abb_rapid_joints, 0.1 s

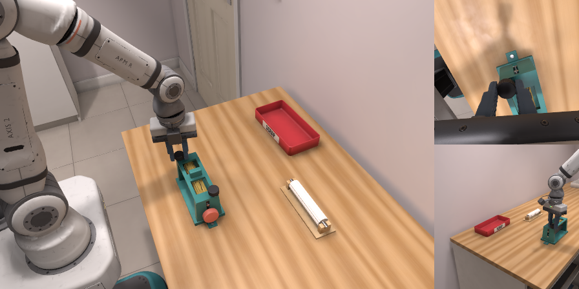R joints -13 6 133 0 40 119, 401 76 105, 0 0 -100, 96 -28 0, 25. Torso joints 421. Base. Camera 258 -594 750, 26 69 -68, 91 -41 -7
MoveAbsJ [-12.7,6.1,133.4,-0.1,40.4,119.2], vmax, fine, tool0;
g_MoveTo 25.4;
Set_torso [421.2];
Set_base [0.0,0.0,0.0];

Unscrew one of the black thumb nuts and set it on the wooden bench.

MoveAbsJ [-12.6,6.1,133.5,0.0,40.3,88.1], vmax, fine, tool0;
g_MoveTo 0.5;
Set_base [0.1,0.0,0.0];
